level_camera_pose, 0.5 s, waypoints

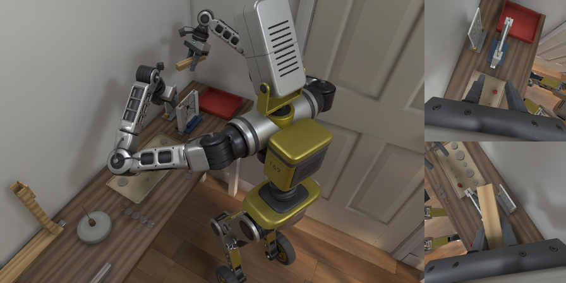R -99 739 1133, -34 90 -26, -64 -2 77, 23. L -176 764 918, 18 90 41, 92 0 -40, 42. Base. Camera 995, 0 73 68, 100 1 0
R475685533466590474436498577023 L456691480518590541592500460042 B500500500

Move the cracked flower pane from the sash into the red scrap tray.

R478668548455589488456490589000 L467698503520590538588500453042
